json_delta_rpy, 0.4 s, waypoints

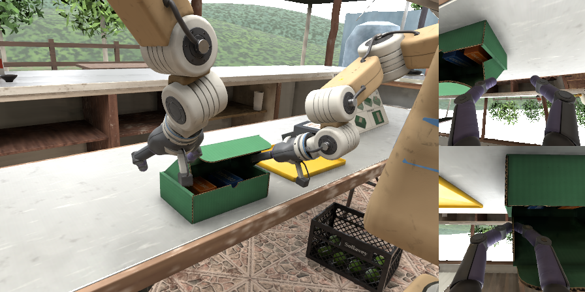R 499 -102 901, 89 -2 -45, 3 100 3, 0, tips 0 -6 144, 0 9 147. L 489 175 949, 71 -19 -68, 26 97 0, 60, tips 0 42 146, 0 -36 146. Base. Camera -16 451 1183, 73 -60 -32, -62 -78 4

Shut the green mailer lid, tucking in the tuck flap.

{"right": {"position": {"x": 0.1, "y": -0.3, "z": -0.8}, "rotation": {"roll": -0.3, "pitch": 0.1, "yaw": 0.0}, "thumb": {"thumb_x": 0.0, "thumb_y": 5.5, "thumb_z": -2.5}, "index": {"index_x": 0.0, "index_y": -18.9, "index_z": -10.0}}, "left": {"position": {"x": 4.6, "y": -28.9, "z": 54.7}, "rotation": {"roll": 1.2, "pitch": 14.0, "yaw": -30.0}, "grip": 0.52, "thumb": {"thumb_x": 0.0, "thumb_y": 0.3, "thumb_z": 0.0}, "index": {"index_x": 0.0, "index_y": -5.2, "index_z": 0.8}}}
